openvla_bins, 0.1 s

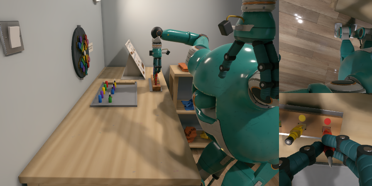R 108 -139 1262, 1 94 35, 17 34 -92, 2, tips 0 -10 144, 12 3 144, -12 15 147. L 237 -27 452, 0 94 35, -25 -34 91, 126, tips 0 75 145, 12 -74 147, -12 -74 147. Base. Camera 441, 0 -94 -35

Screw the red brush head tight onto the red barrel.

128 128 128 128 128 128 0 128 123 130 128 126 127 128 136 131 128 128 128 128 128 128 255 128 128 128 128 128 128 128 128 128 128 128 128
